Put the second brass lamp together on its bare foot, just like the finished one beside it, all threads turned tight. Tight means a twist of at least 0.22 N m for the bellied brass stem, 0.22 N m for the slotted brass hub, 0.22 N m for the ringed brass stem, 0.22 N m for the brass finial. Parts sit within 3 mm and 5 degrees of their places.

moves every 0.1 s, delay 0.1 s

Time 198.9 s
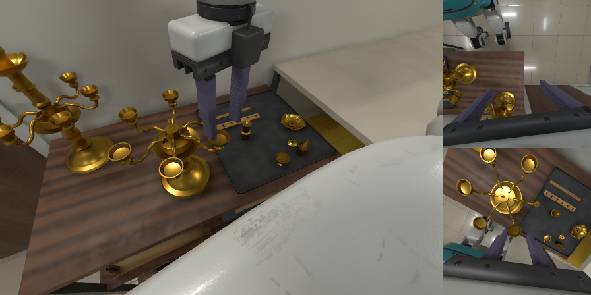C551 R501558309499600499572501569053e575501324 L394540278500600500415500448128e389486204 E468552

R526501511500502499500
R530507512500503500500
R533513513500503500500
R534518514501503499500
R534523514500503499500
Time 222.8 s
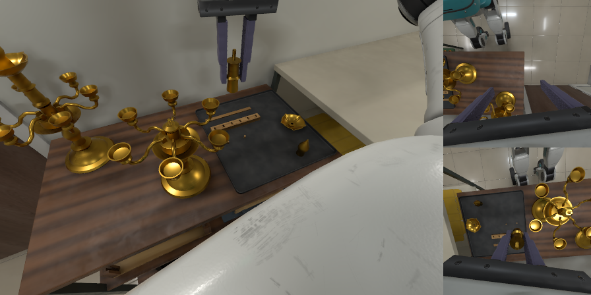C552 R505554342501600500402500480033e576511328 L394540278500600500415500448128e389486204 E468552

R478481483500475501500e481481497
R476483482500474501500e480481496
R475486481500472500500e478483496
R474489480501471500500e476489498
R473492479500471500500e475494500
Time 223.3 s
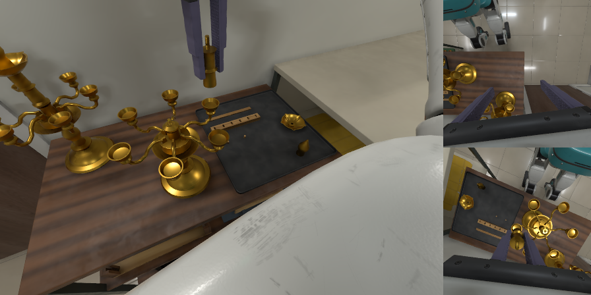C551 R492545332501600500424500435033e565500326 L394540278500600500415500448128e389486204 E468552

R474496479500471500500e474497501
R474499479500471501500e476498500
R476503480500472501500
R478505482500474500500
R481510486500479500500
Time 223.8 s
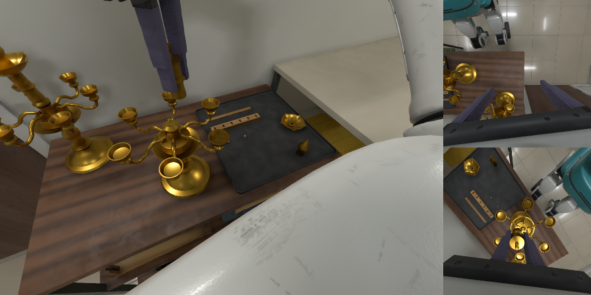C551 R478545321500600500469500405033e551498326 L394540278500600500415500448128e389486204 E468552

R485514489500484500500
R492517493500491500500
R497517497500496501500
R500511499
hold
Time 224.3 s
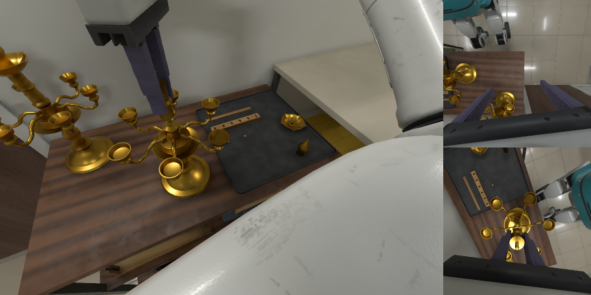C551 R473553317500600501490501401033e545502328 L394540278500600500415500448128e389486204 E468552

hold
hold
R500501500
R500503501500500499500
R500505501
R500505500
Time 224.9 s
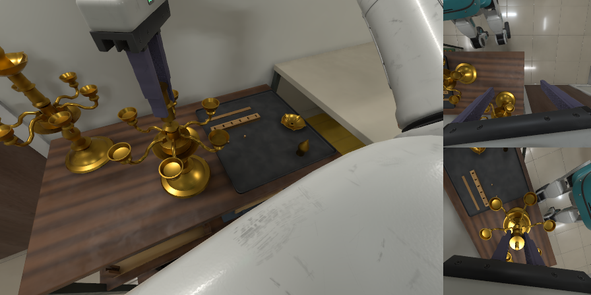C551 R473554317500600500489500401033e545503328 L394540278500600500415500448128e389486204 E468552

hold
hold
hold
R500503500
R500505500500504500500e502499500
